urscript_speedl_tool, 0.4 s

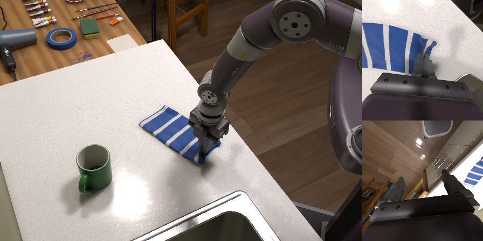R 323 578 986, 0 100 0, -29 0 -96, 94. L 107 839 635, 0 100 0, 76 0 -65, 4. Camera 857, 4 76 65, 100 -5 0

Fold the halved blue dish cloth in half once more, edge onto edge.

speedl(in_tool([-0.001, 0.000, 0.000, 0.00, 0.00, 0.00]), a=5) # right
rq_move(0) # right
speedl(in_tool([-0.002, -0.081, -0.100, 0.00, 0.00, 0.00]), a=5) # left
rq_move(245) # left
